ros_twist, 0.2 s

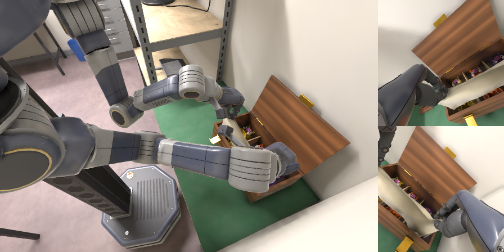R 549 -191 190, 15 6 -99, 91 38 16, 0, tips 15 35 124, 22 47 124, 4 44 123, -10 43 56, -22 42 51. L 504 8 191, 16 5 -99, -95 -26 -17, 0, tips 14 -43 124, 22 -48 125, 7 -53 126, -10 -43 56, -22 -42 51. Base. Camera 306 -369 656, 7 61 -79, 99 -15 -3

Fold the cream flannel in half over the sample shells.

right_twist: {linear: {x: 0.023, y: 0.014, z: -0.122}, angular: {x: 0.00, y: -0.02, z: 0.02}}
right_gripper: {position: 0.000}
right_thumb: {thumb_x: 0.000, thumb_y: 0.000, thumb_z: 0.000}
right_index: {index_x: 0.000, index_y: 0.000, index_z: 0.000}
right_middle: {middle_x: 0.000, middle_y: 0.000, middle_z: 0.000}
right_ring: {ring_x: 0.000, ring_y: 0.000, ring_z: 0.000}
right_little: {little_x: 0.000, little_y: 0.000, little_z: 0.000}
left_twist: {linear: {x: 0.023, y: 0.011, z: -0.123}, angular: {x: 0.01, y: -0.04, z: 0.01}}
left_gripper: {position: 0.000}
left_thumb: {thumb_x: 0.000, thumb_y: 0.000, thumb_z: 0.000}
left_index: {index_x: 0.000, index_y: 0.000, index_z: 0.000}
left_middle: {middle_x: 0.000, middle_y: 0.000, middle_z: 0.000}
left_ring: {ring_x: 0.000, ring_y: 0.000, ring_z: 0.000}
left_little: {little_x: 0.000, little_y: 0.000, little_z: 0.000}
cmd_vel: {linear: {x: 0.000, y: 0.000}, angular: {z: 0.00}}
